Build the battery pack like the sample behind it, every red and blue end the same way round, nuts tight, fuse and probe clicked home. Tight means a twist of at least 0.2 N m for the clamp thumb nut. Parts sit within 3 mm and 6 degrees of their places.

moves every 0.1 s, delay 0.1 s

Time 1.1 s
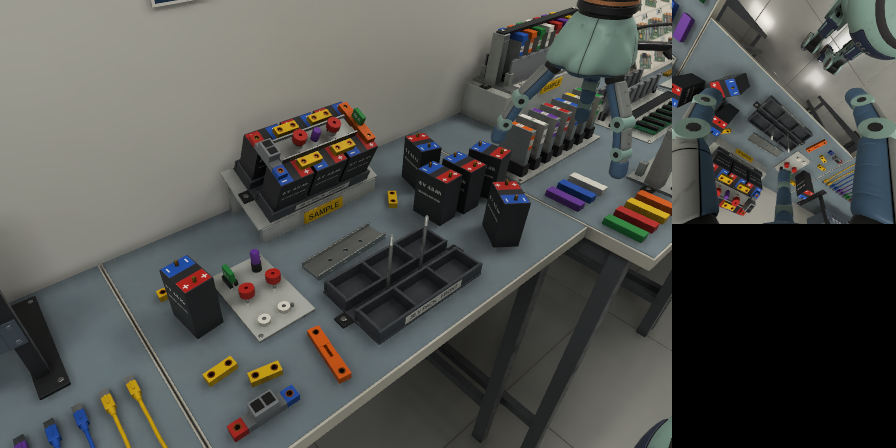C538 R575572384500600500441500419142t500418647i571541647m429541647e602480307

hold
B505500496
B518500484
B533499470
B546498459
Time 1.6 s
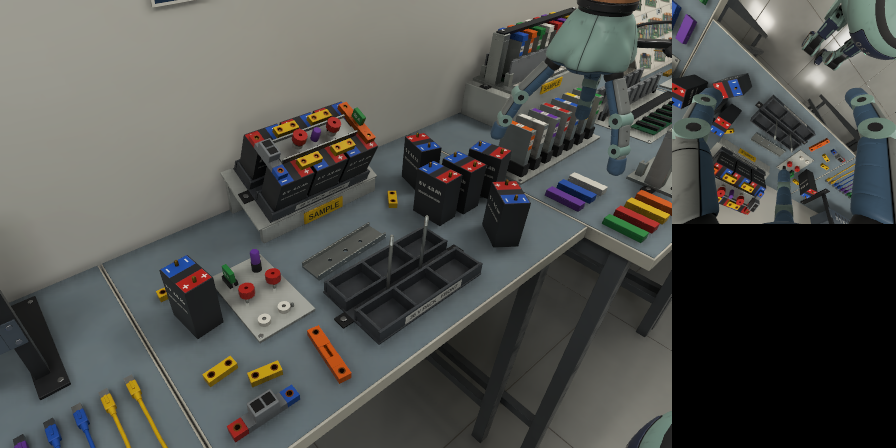C538 R575572387499600500439500421142t500418647i571541647m429541647e599480309

B552498454
B552498454
B543499461
B529499474
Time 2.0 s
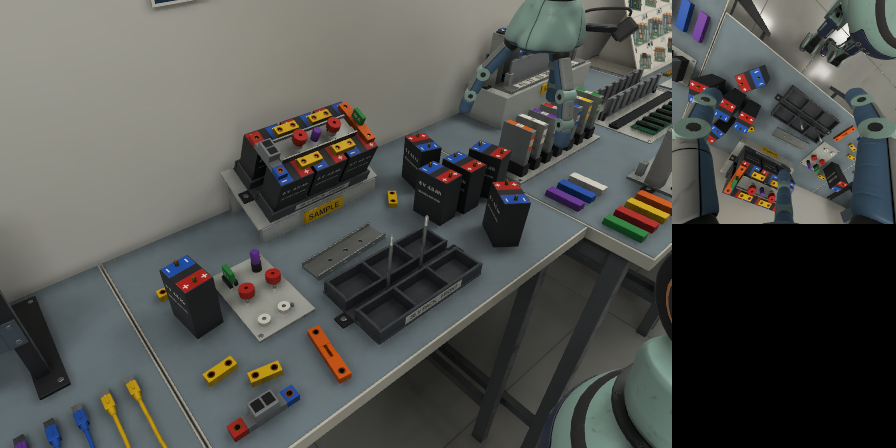C538 R568572406500600500429500430142t500418647i571541647m429541647e584480323

B511500489
hold
hold
hold
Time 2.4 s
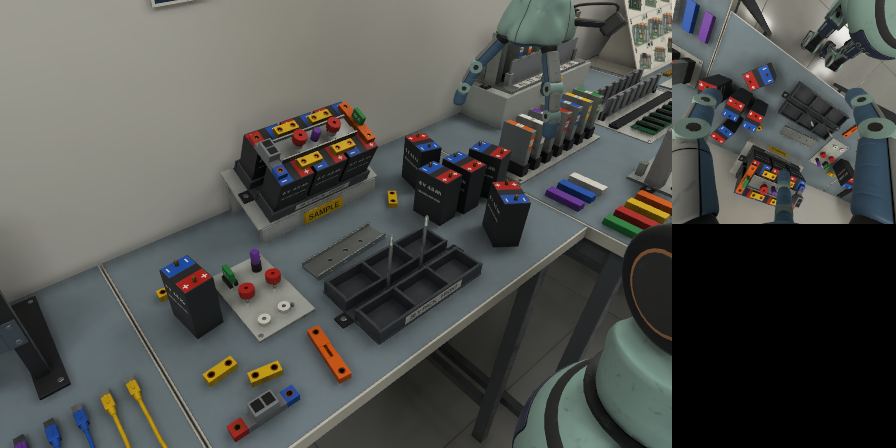C538 R568572409500600500427500432142t500418647i571541647m429541647e579480329

hold
hold
hold
hold
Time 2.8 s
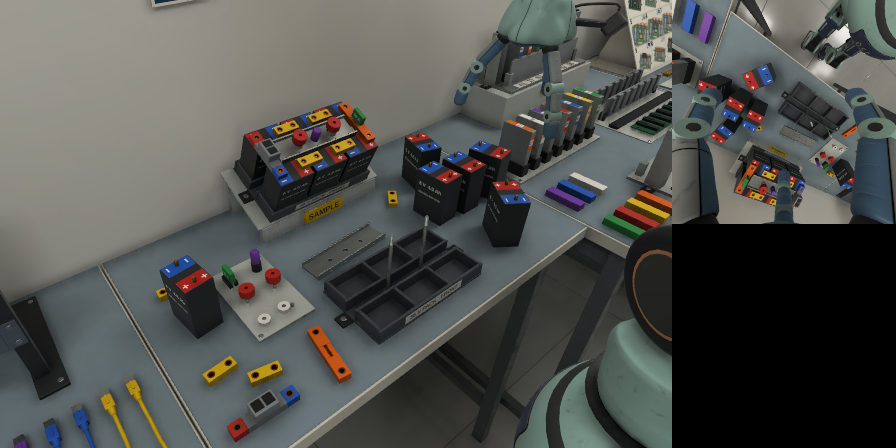C538 R568572410500600500427500432142t500418647i571541647m429541647e579480329

R501503506500501500500t500512500i490494500m510494500
R501507512500502500500
R502510517500503500500t500511499i491495499m509495499
R503511519500504500500t500507499i491495499m509495499
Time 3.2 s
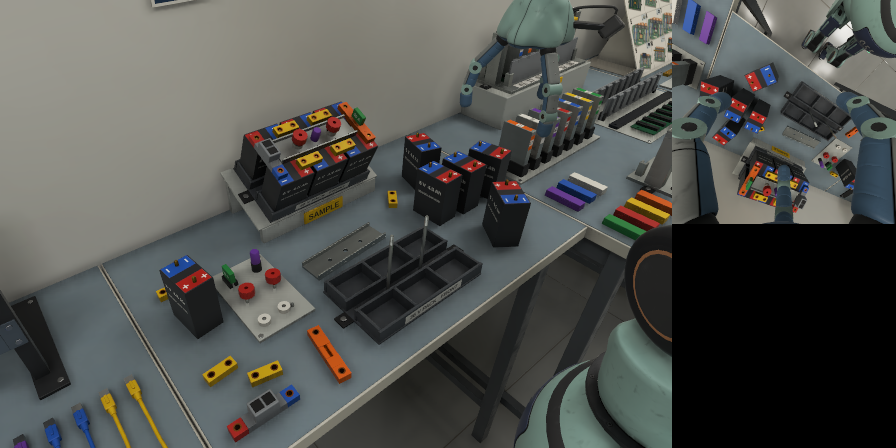C538 R568574413500600499425500434126t500429647i561535647m439535647e579480331

R503512522500505500500t500506500i490495500m510495500
R503514525500506500500t500505500i490494500m510494500
R503516528501506500500t500506500i489494500m511494500
R504517529501506500500t500507500i490494500m510494500
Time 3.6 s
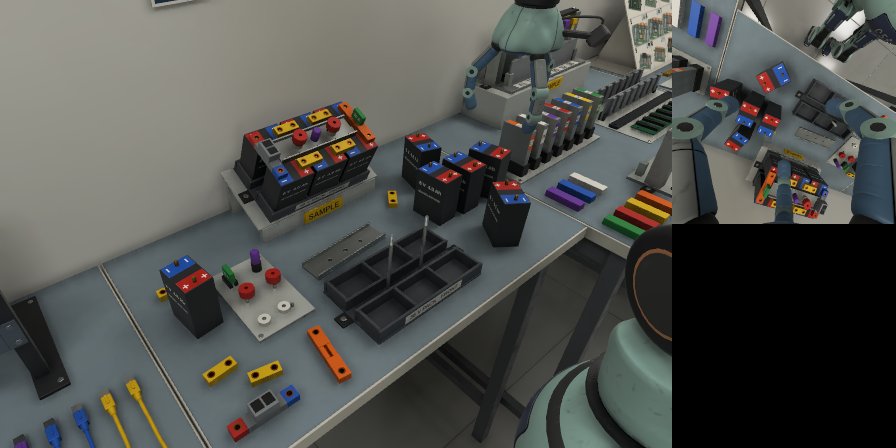C538 R570580423500600499420499440104t500437647i551529647m450529647e578482342

R504516528501506500500t500508500i490494500m510494500
R504516529501506500500t500508500i496497500m504497500
R503516529500506500500t500509500i496497500m504497500
R503517529500506500500t500509500i496498500m504498500
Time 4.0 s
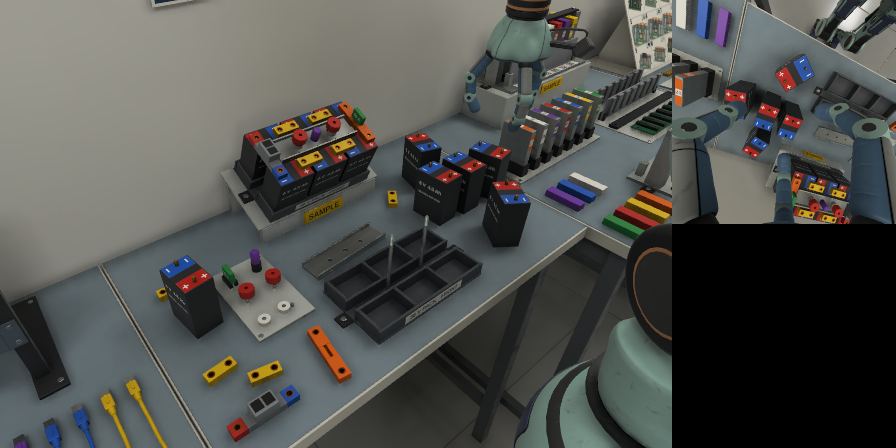C538 R572587435500600500415500447083t500446647i541524647m459524647e577486355

R504516528501506500500t500509500
R504516528501506500500t500509499i486492497m514492497
R504516528501505500500t500503500i499499500m501499500
R504517528501506500500
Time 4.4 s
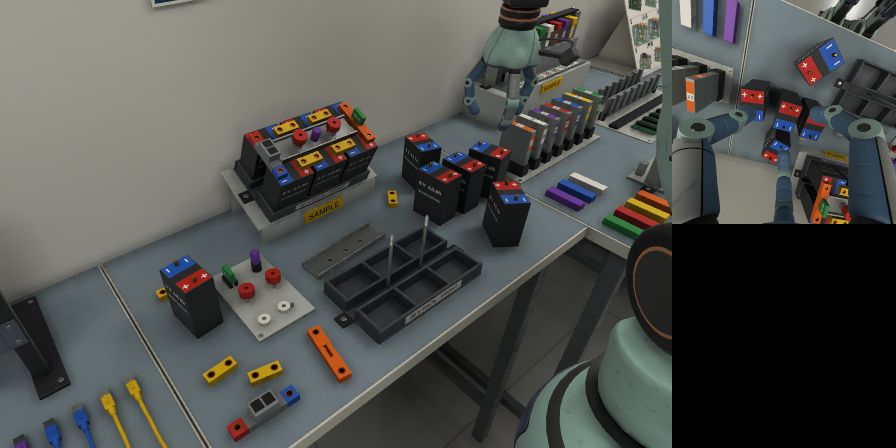C538 R574594447500600499411500455063t500458646i533519646m468519646e577492368

R503517527501506500500
R503516526500505500500
R503518521500504500500i501501500m499501500
R502521515501504500500
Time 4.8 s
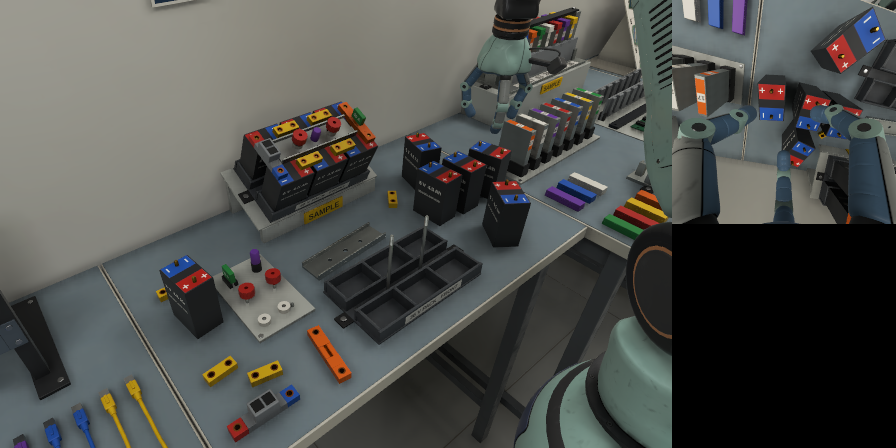C538 R576601459500600499407500462069t500457647i537521647m463521647e578500379

R501520510
R501517508501501500500
R501515505500501500500
R500512502
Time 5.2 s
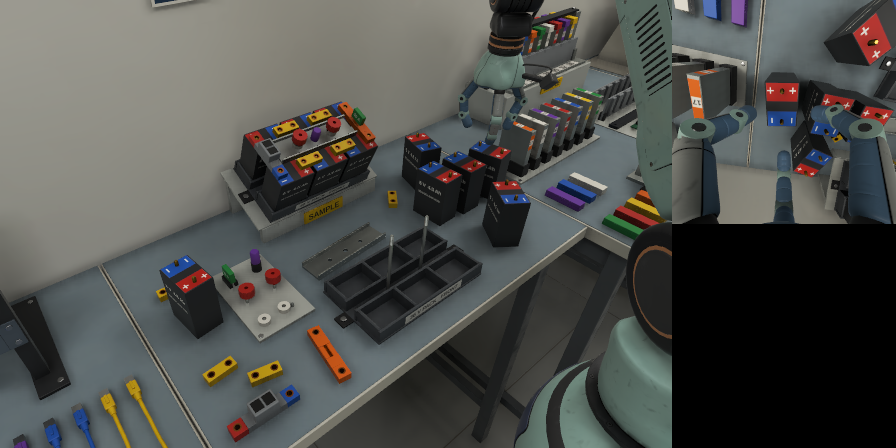C538 R577609463500600500406500465070t500457647i537521647m463521647e578505386

R500507500
hold
hold
hold
R500507501
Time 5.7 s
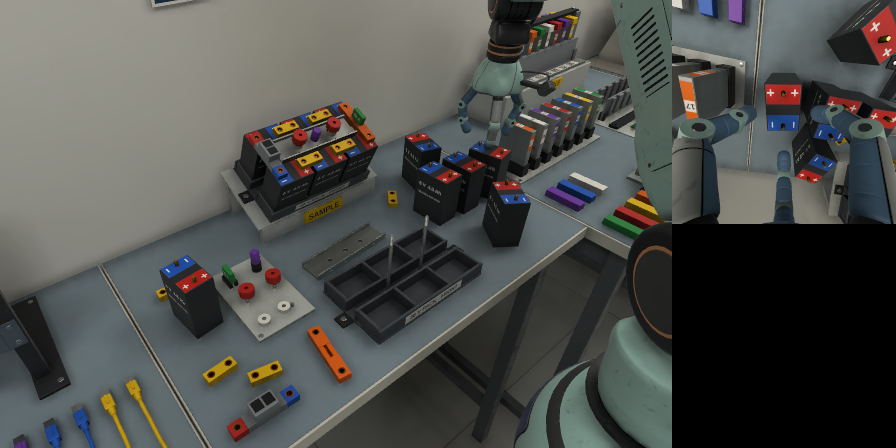C538 R577612463500600500406500465070t500457647i537521647m463521647e578507387

R500515501500501500500
R500520501
R500521500t500506500i495497500m505497500
R500519500t500512500i490494500m510494500
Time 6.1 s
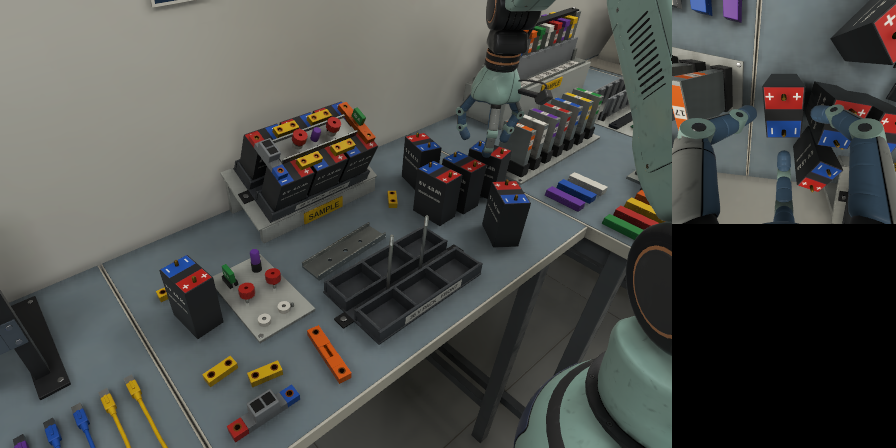C538 R577617464500600500406500466070t500457647i537521647m463521647e578509389

R500514500t500512500i490494500m510494500
R500508500t500504499i494497499m506497499
Rt500516494i479488491m520489491
Rt500530486i464478478m534480479
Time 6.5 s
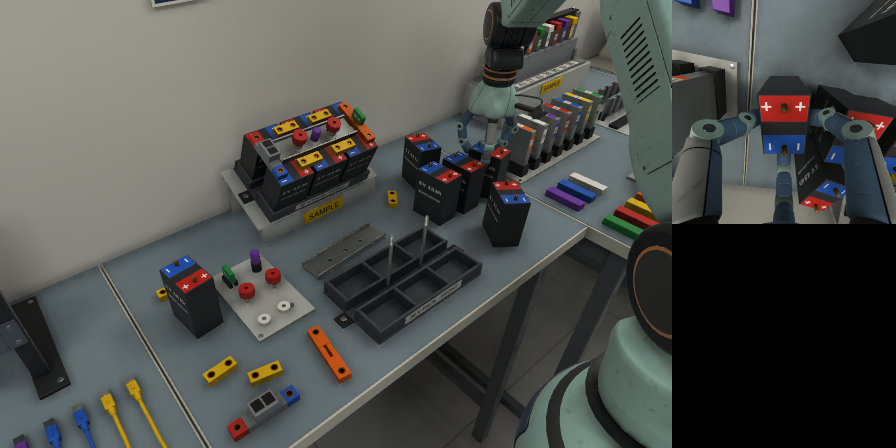C538 R577623464500600500406500466051t500466647i530518647m472516646e578512391

Rt500538479i457473467m539478470
Rt500537480i459473468m537479472
Ri460472469
R501497499t500535481
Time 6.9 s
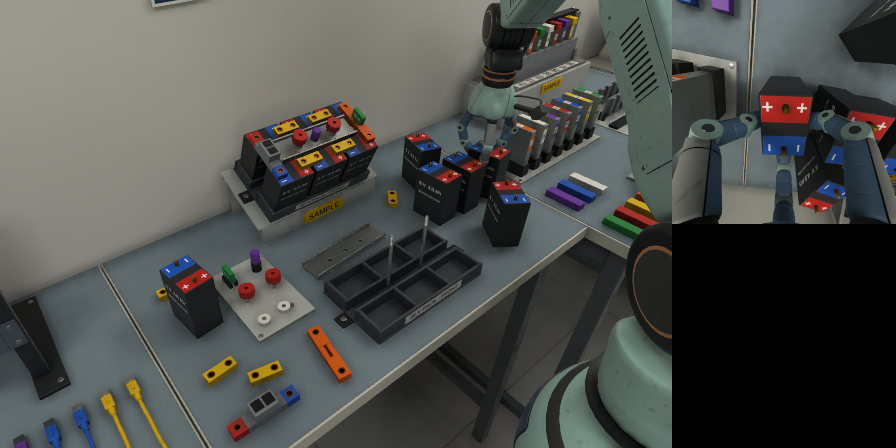C538 R577624464500600500406500466043t500469645i526518645m478513644e578512392

R500488499i461471469
R500476500
R499461499501501500500
R499449497500503500500
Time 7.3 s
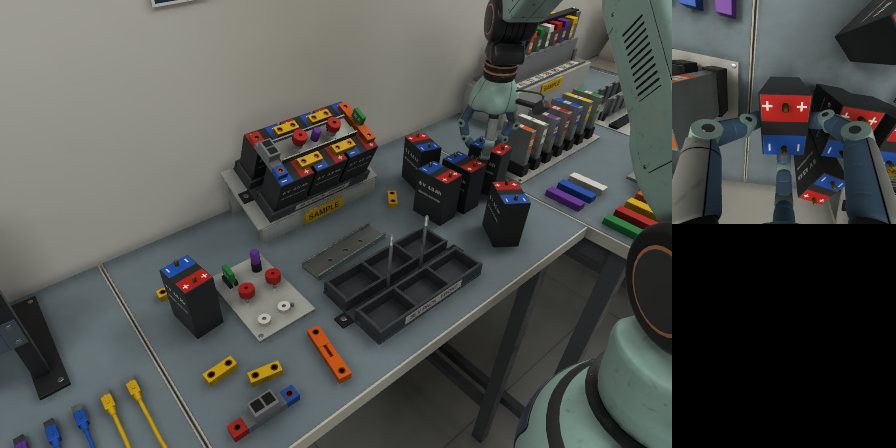C538 R577619464500600500406500466043t500468645i526518645m478512644e578510390

R497443494500506500500
R494445489500509500500i461470468m536480473
R489448483500515500500
R485453477499522500500
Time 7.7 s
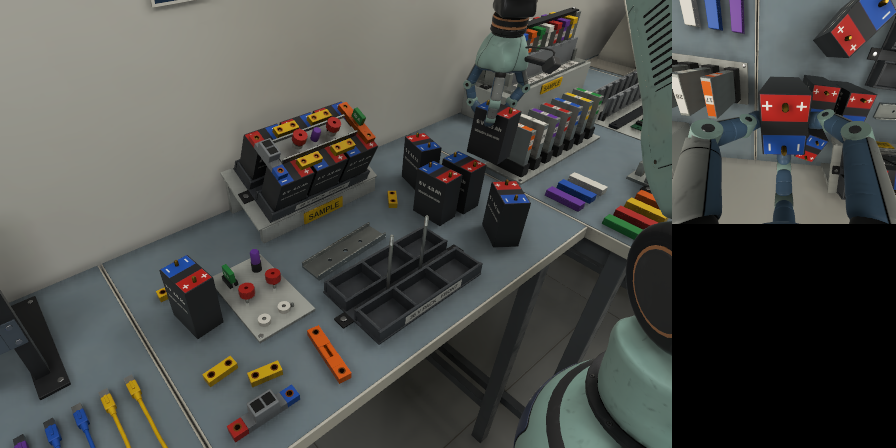C538 R576598461499600501403500474043t500468645i527517645m478512644e578501380

R481463470499529500500
R478474465499533500500
R476485462499536500500
R475492462499537500500
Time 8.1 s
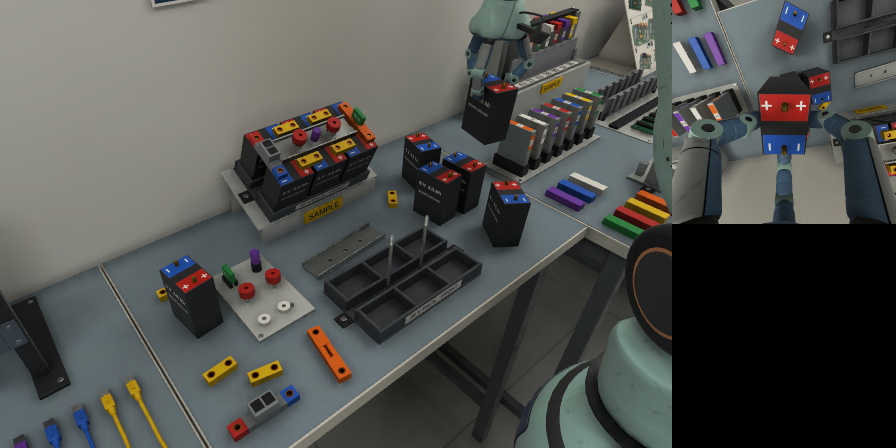C538 R568582449500600501401499514043t500468645i527517645m479513644e575492367

R476497463499536500500
R476499463499536501500
R475500462499537501500t500536481i461469468m535480474
R476503462499537500500
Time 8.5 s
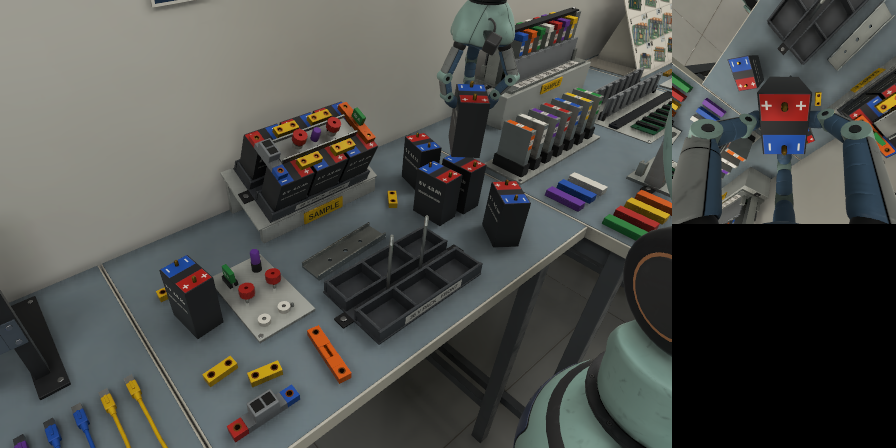C538 R556581434500600501423499564043t500468645i527517645m479513644e573486354

R477514464499535500500
R478526467499532501500
R483538475499526501500i460470467m533480475
R488545482499519501500
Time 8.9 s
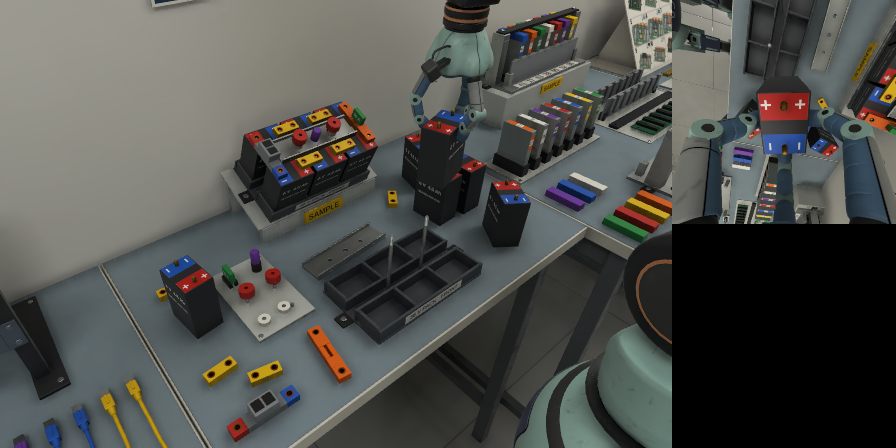C538 R546588418500600501465500594043t500468645i528516646m480513643e572484346

R493547490499511501500
R496543495500506501500m532480476
R499533498
R500522498
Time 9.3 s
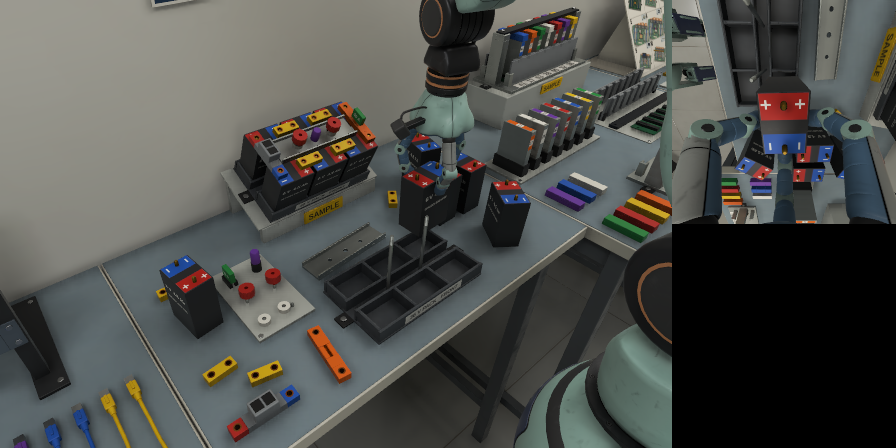C538 R542608413500600500484500599043t500468645i528516646m480513643e568487353

R500509499i460470468m531480477
R500501500499500500500
hold
hold
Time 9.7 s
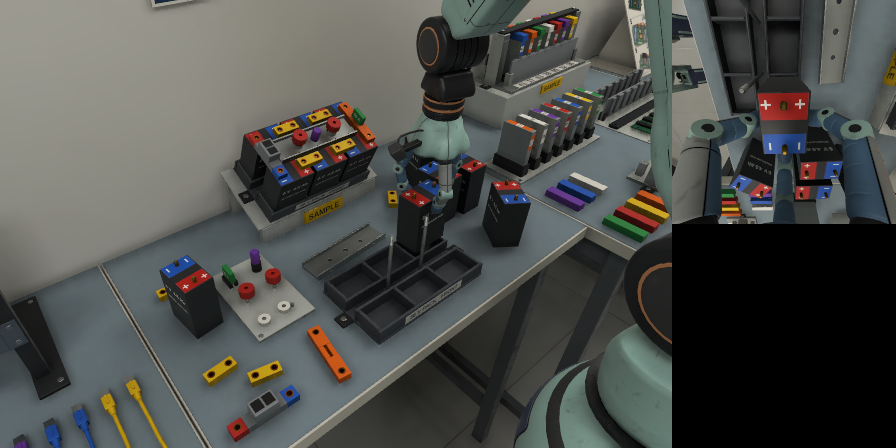C538 R542614413500600500485500599043t500468645i528516646m480513644e566489357

R501497500500500501500
R502498500499501502500
R503499501498502503500m530481478
R503501502
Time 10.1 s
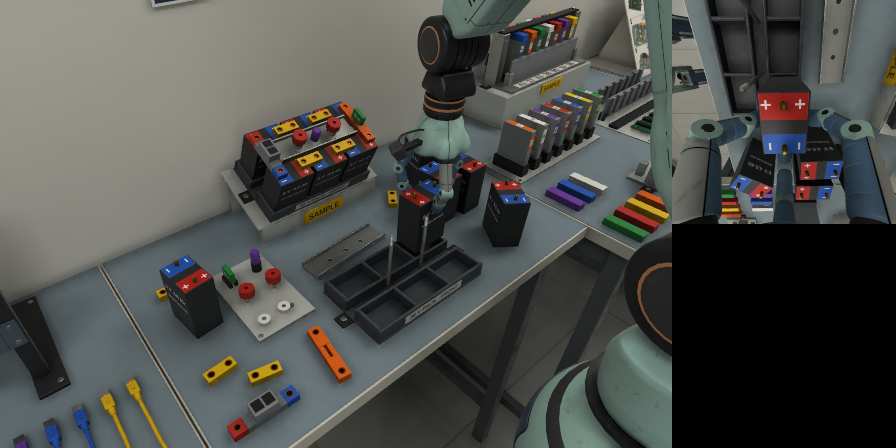C538 R542614413499600499485500599043t500468645i528516646m480513644e566489358

R502502501
R500503499
R500503499
R500503500
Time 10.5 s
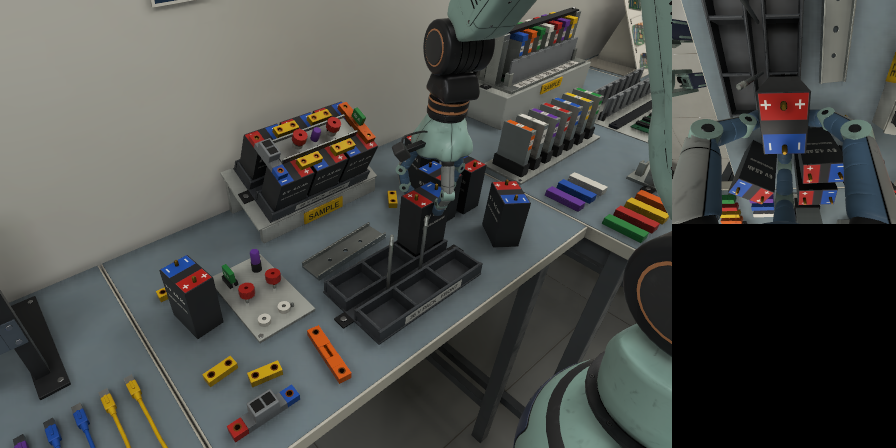C538 R543616413497600498487501599043t500468645i528516646m480513644e566490359

R500503500
R500503500
R500503500i460470467m529480479
R500503500
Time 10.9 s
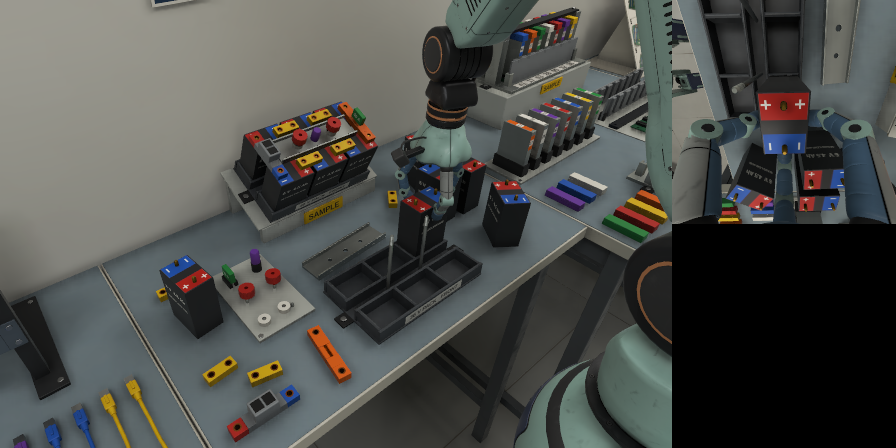C538 R543618413497600498486501599043t500468645i528516646m480513644e566491361

R500503499
R500503499
R500503500
R500504500499500501500
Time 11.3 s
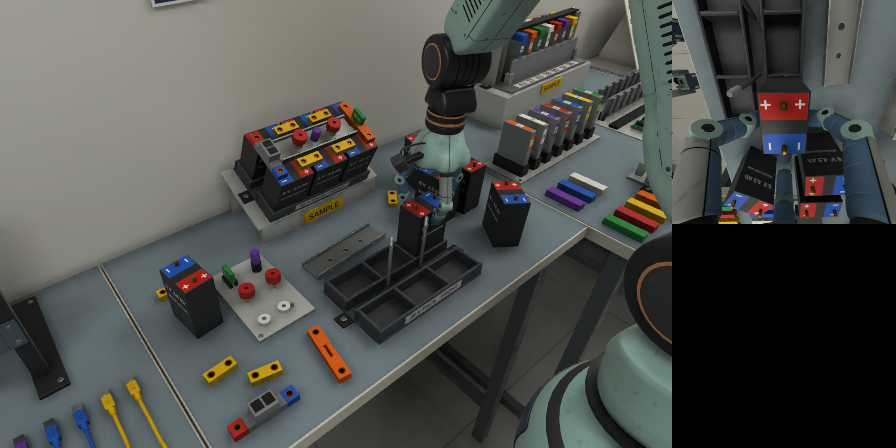C538 R543621413497600498486501599043t500468645i528516646m480513644e565491362

R501503500m528481480
hold
hold
R500498500i460469466
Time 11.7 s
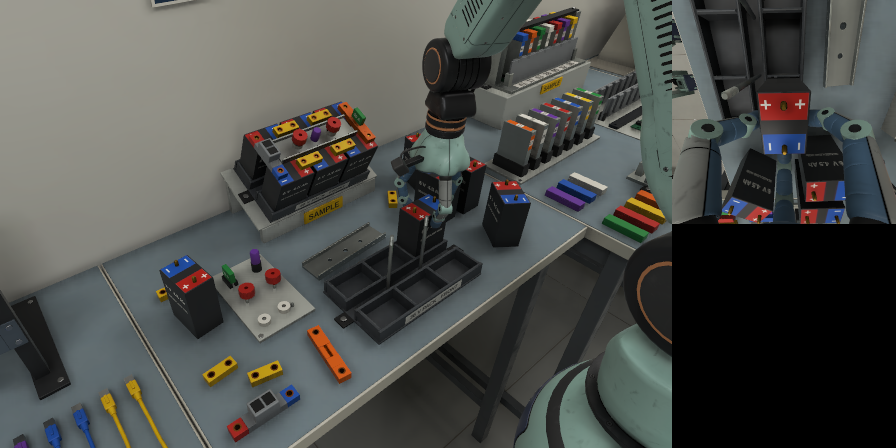C538 R543622413497600498486502599043t500468645i528516646m480513643e565492363

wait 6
Ri460469465m527481481
Rt501534482i459471466m526482482
R500500500t500518493i478484489m513491493
Rt500499500i500500501m501500500
Rt500498500i502501500m498501500
Rt500497500i503501500m498502500
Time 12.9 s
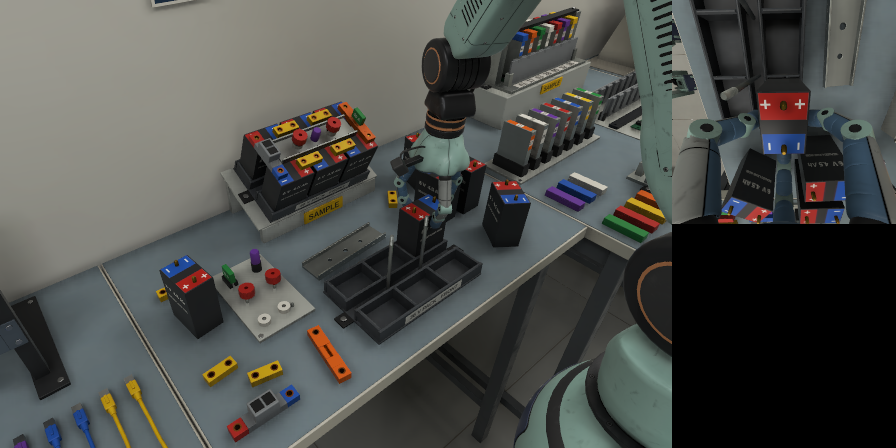C538 R542622413497600498486502599045t500466645i529516646m479513644e564492363

hold
hold
R500499500t500496501i504502500m491505502
R501496499t500499501i501501500m492504502
R501490499t500498501i503502500m491504502
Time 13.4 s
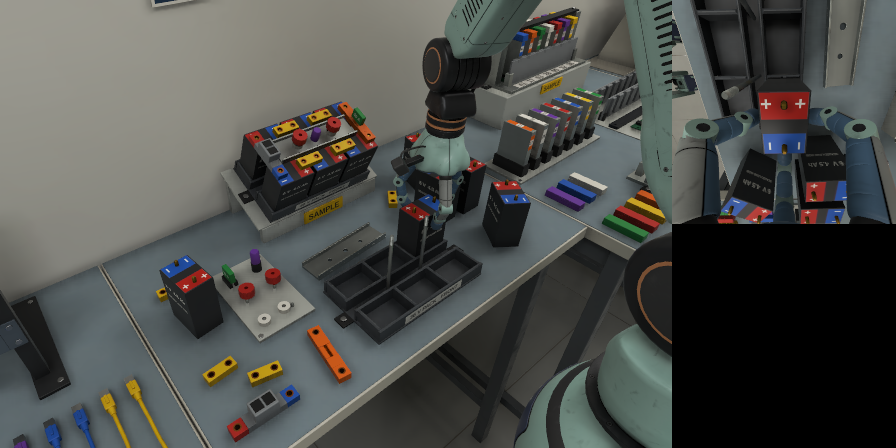C538 R543622413496600498486502599053t500463646i532518646m475515644e565492363

R500483500t500499500m494503501
R501480503502498498500m496502501
R502481507503495497500t500499500
R504486514505489494500
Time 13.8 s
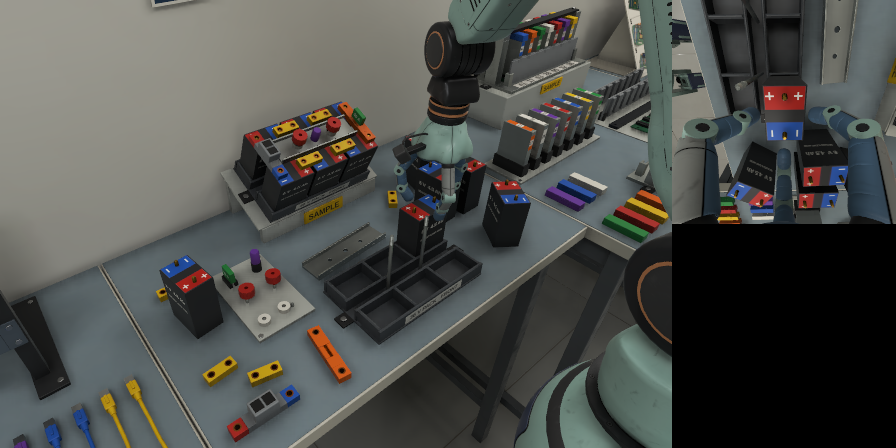C538 R543616414497600499485501599063t500461646i535520646m466520646e566490359

R506492523508482490500
R507497529509477486500
R508497533509474483500
R508497531508476484500
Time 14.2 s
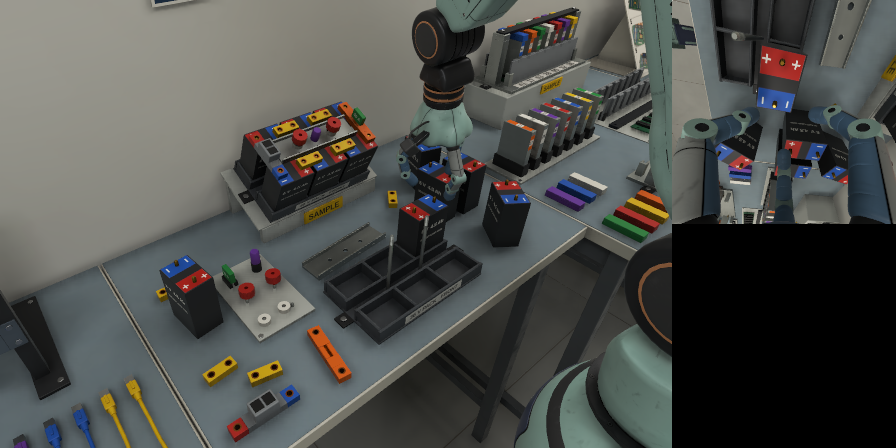C538 R546612423510599509461496592064t500460646i535520646m466520647e565490359

R506498525506481486500
R504503517504488490500
R502509508502494495500
R501509503
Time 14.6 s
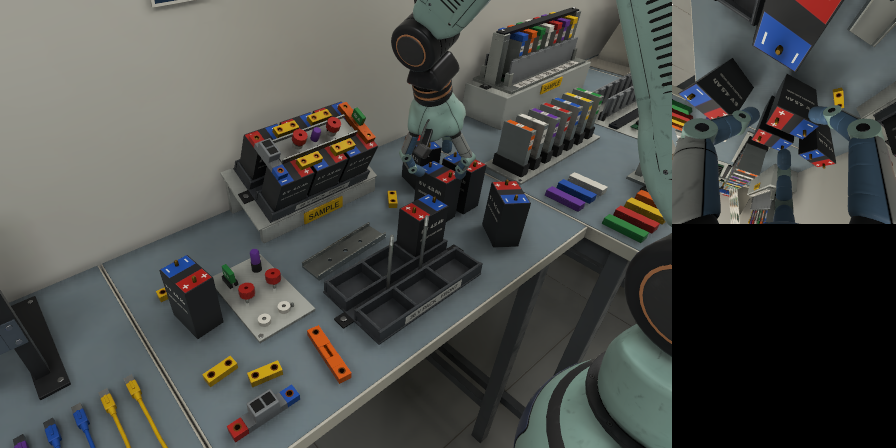C538 R550611434525594521436500577064t500460646i535520646m466520647e562493363

hold
hold
R500501500
R502507501500499500500
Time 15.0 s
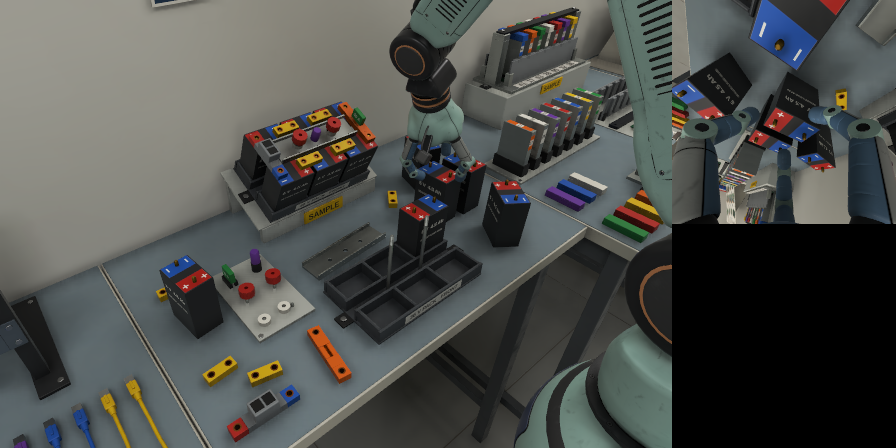C538 R550614435526594523435500576064t500460646i535520646m466520647e561494365

R504513503
R505518505
R505519505t500505500i495498500m505497500
R504517505t500503500i496498500m505497499
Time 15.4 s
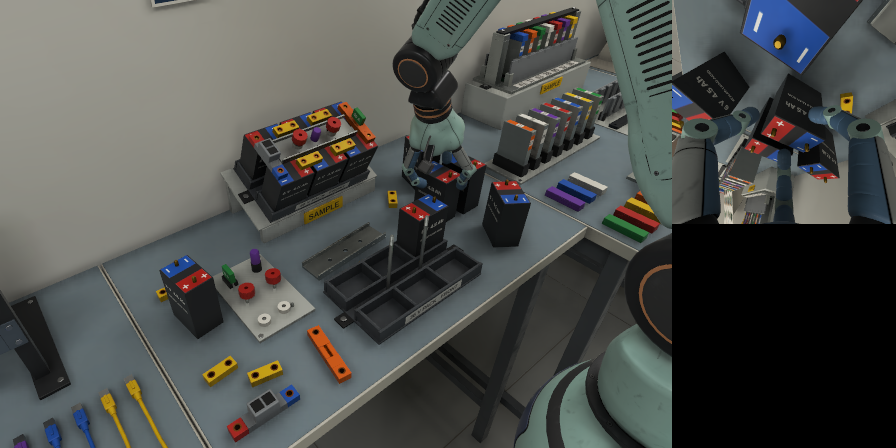C538 R552620436526594523434500575064t500460646i535520646m466520647e560496368

R504513503t500510498i487493497m513492496
R502508501m514493496
Rt500510498i487493497m516492496
Rt500507498i486493496
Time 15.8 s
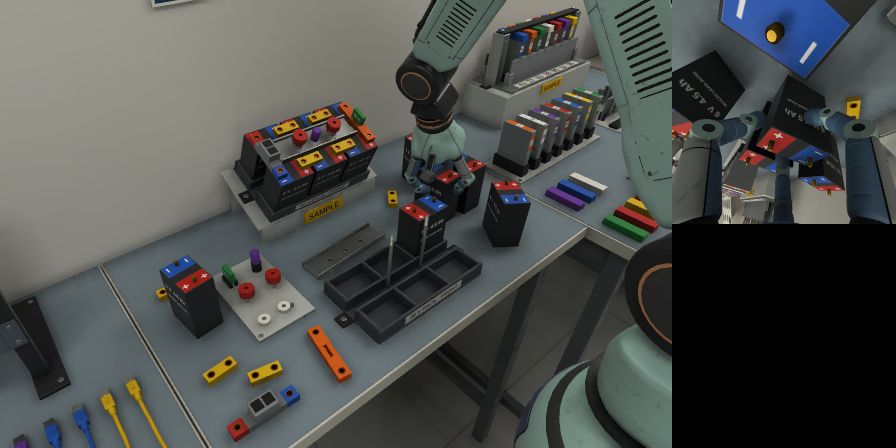C538 R553624437526594523434500575051t500470645i530516645m468516646e559499371

R501501499500500499500i485493495m518493495
Rt500506498i485493495m520493494
Ri484492495m521493494
R499500499t500507498i483492495m522493493
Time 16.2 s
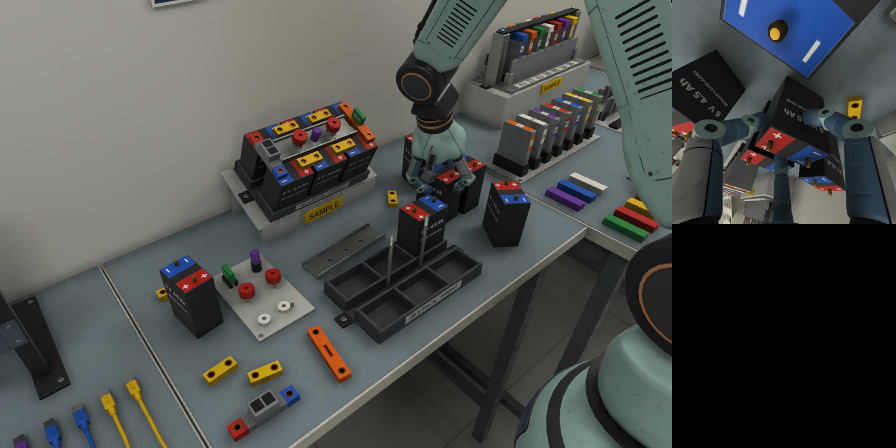C538 R553624437526594523434500575049t500472645i529515645m468514646e559499371

R498497498t500508497i482491494m523493492
R497493497t500509497i481491493m524492492
R496486496t500511496i480491492m524492491
R495479495i478492491m523491491
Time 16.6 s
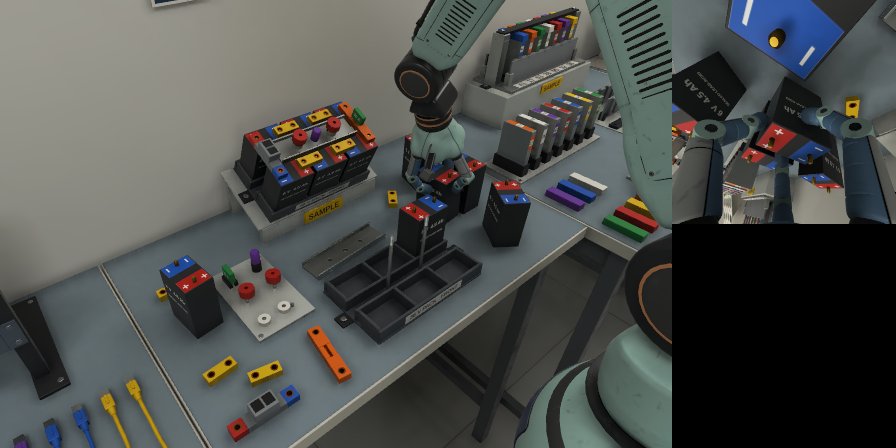C538 R552622436526594523434500575046t500472645i530513646m471515646e559498370

R496474496t500511496i476494491m522488491
R498471497500501501500t500512495i474494490m523487490
R497460496500504501500t500513495i473493489m524486489
R495451494500507502500t500513494i472493488m525486488
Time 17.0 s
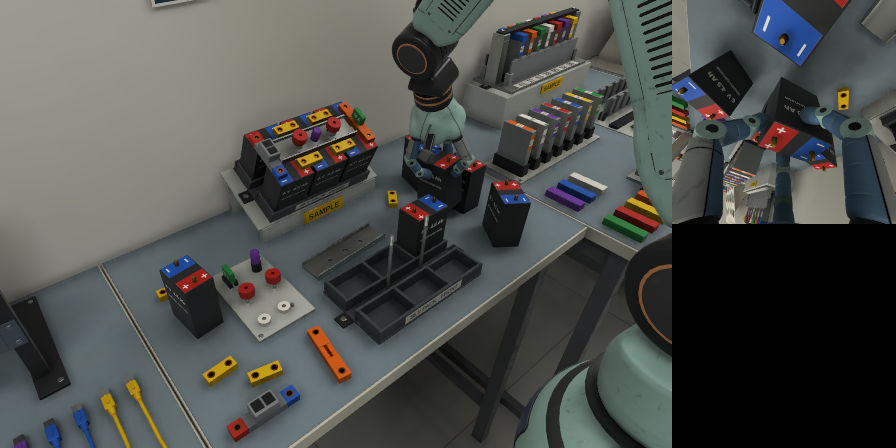C538 R551612435526594522435500576045t500473644i530512646m471515646e561494365

R491449488500513503500t500514494i472492488m526485487
R488451483499519504500t500515494i471492487m527485487
R484458478498526505500t500515493i470491486m529485485
R481465474498532505500t500516493i469490485m530484485
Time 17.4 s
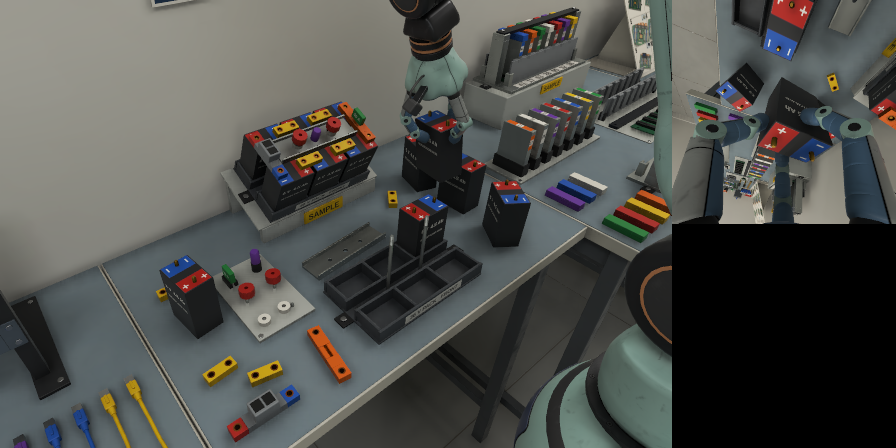C538 R546591430526595516454498589045t500473644i529513646m470514646e565488354

R479472471498534504500t500517493m531484484
R479475471498534503500t500517492i468489484m532483483
R478477471498535501500t500518492i467489483m533483482
R478478471498536500500t500519491i466488482
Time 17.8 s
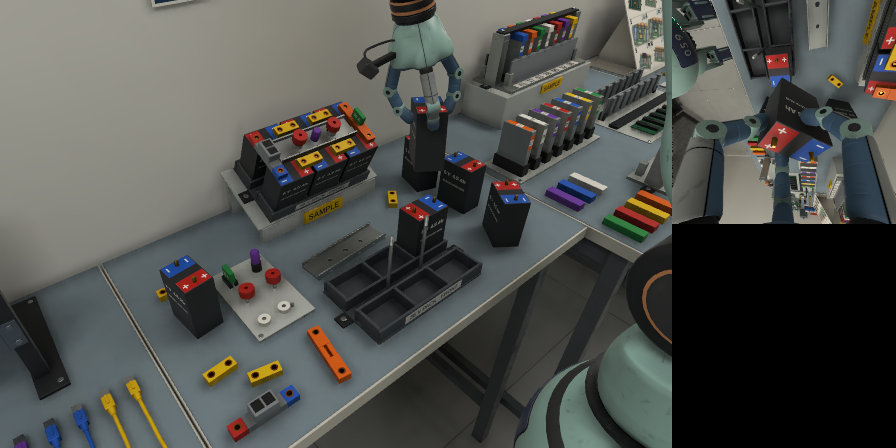C538 R537580417524597500502499600044t500474644i528513646m470514646e566486350

R479482472498535498500i465488481m535482480
R479488472497534497500t500520490i464487480
R479503473497534496500i464486479m536481478
R481518474498532495500t500521490i463486479m538481478
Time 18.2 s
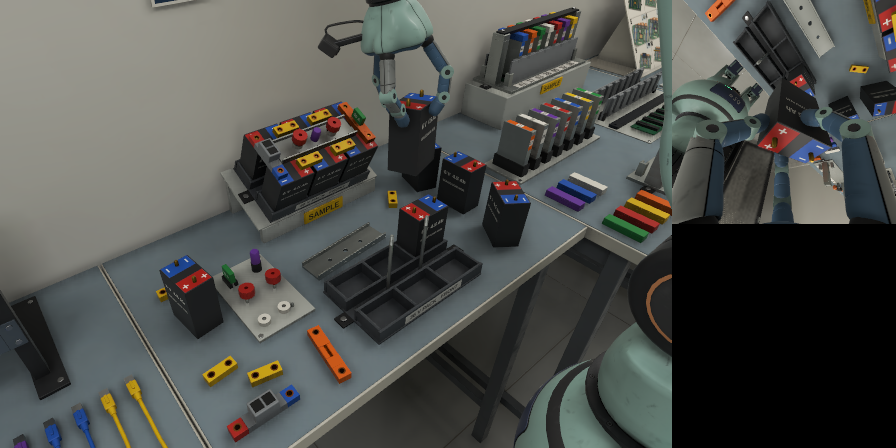C538 R527574405523596484551502586044t500474644i528514646m470513646e564486349

R485534480498525495500t500522489i462485477m538481476
R490545487499517497500m539481476
R494550493499509498500t500523489i461484476m540480475
R497551496500504499500
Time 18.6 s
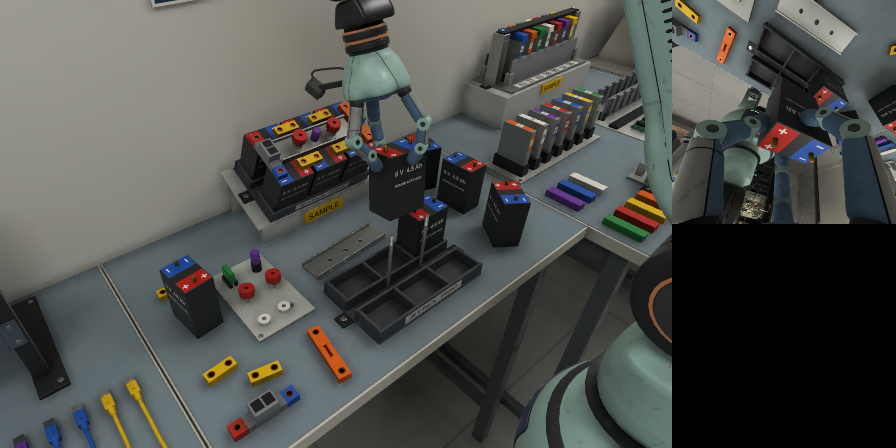C538 R521590397522594474576499564044t500474644i528514646m470513646e558490354

R499548499500502500500
R500543500
R500532501
R500521500
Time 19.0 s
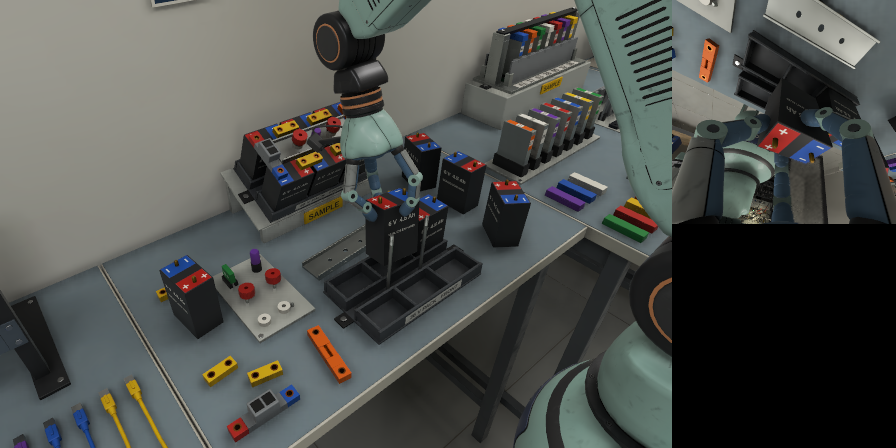C538 R521611397522594473578500562044t500475644i528514646m470513646e551496362

R500508500
hold
R500498500t500521490i461485476m540481476
hold
hold
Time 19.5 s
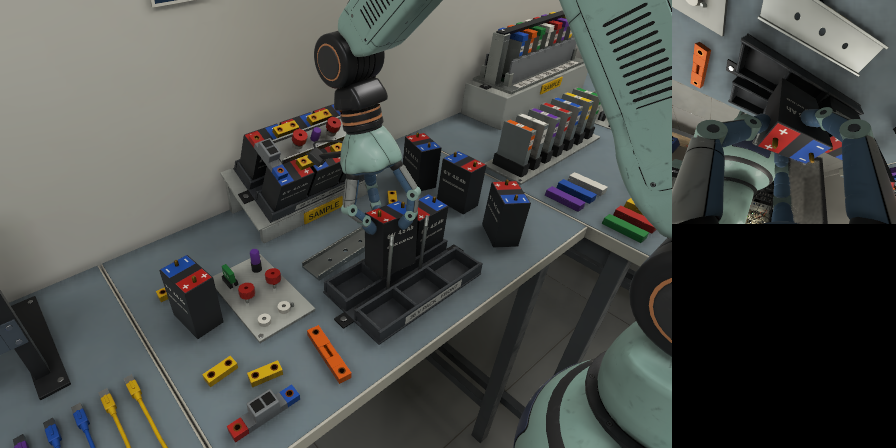C538 R521615397522594473578500562044t500475644i528514646m470513646e549498364

R501498500
R502500500
R501501500m540482475
R500502500
R500503500
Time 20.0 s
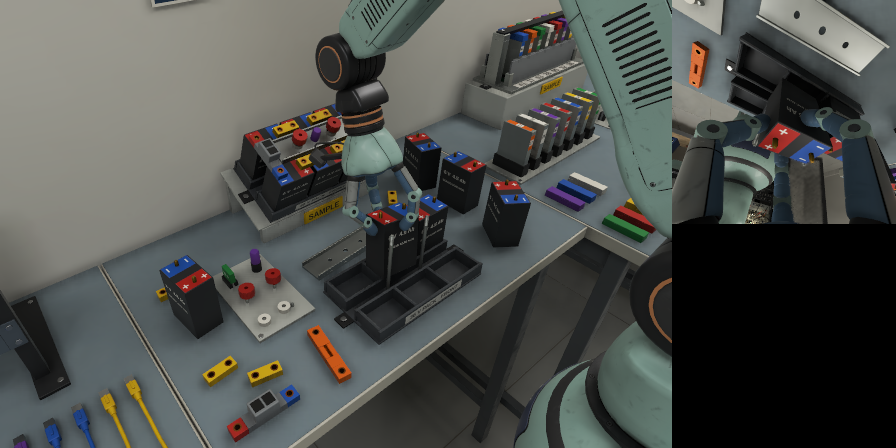C538 R521616397522594473578500562044t500475644i527514645m470513646e549498364

R500505499
R500498500
Ri462483476m542482475
hold
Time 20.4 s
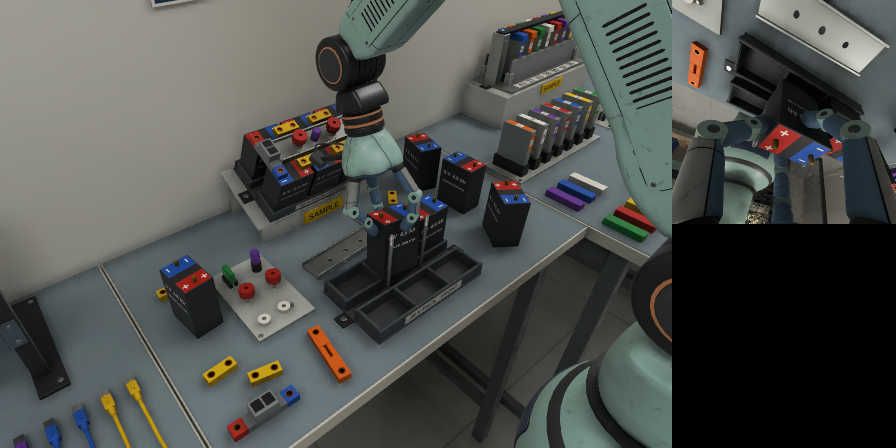C538 R521616397522594474578499562043t500476643i527516645m469513646e549498364

hold
hold
Rm542483474
hold
R500497499
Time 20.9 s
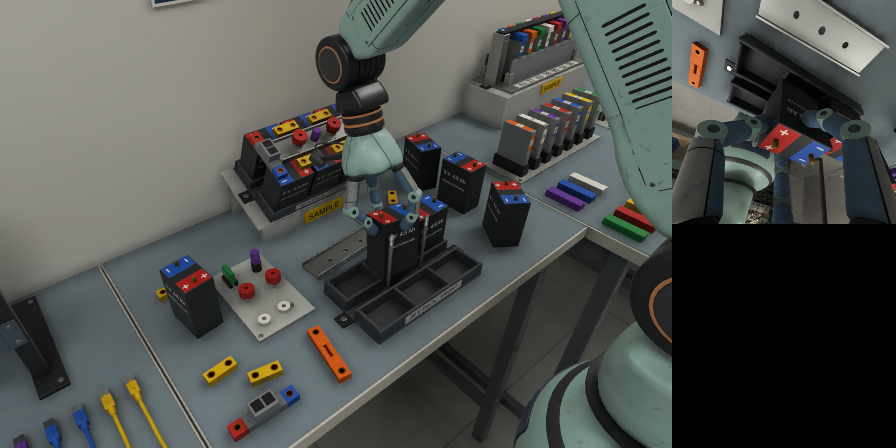C538 R521616397522594473578500562043t500476643i527515645m469513646e549498364

R500494499
R500494499500500499500
R500496500
Rt500519491i461483475m543483474
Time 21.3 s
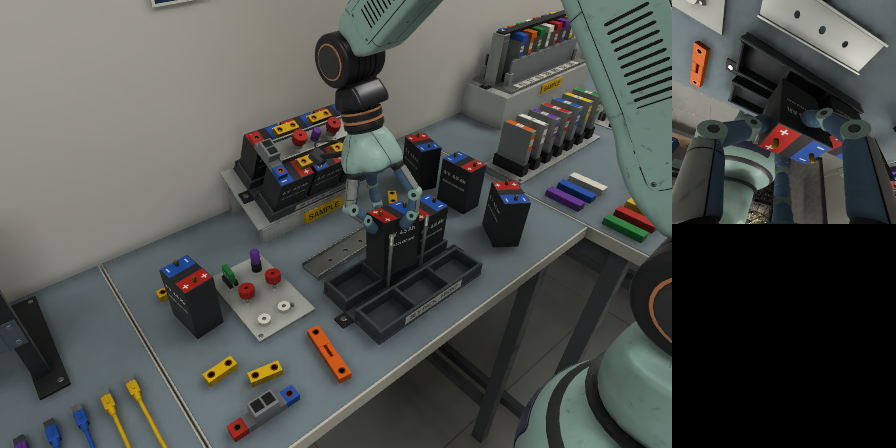C538 R521615397522594474578499562043t500476643i527515645m470514646e550498364

hold
hold
R500498499499501499500
R499499499497502499500
